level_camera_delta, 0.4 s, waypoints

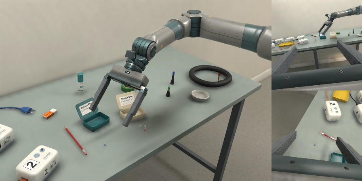R -52 562 810, -41 68 -61, -83 0 56, 128. L 321 450 289, -64 7 77, 77 -2 64, 128. Camera 682, 3 50 87, 100 -6 0

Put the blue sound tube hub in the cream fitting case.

R500524501499494501460 L500500500500500500500
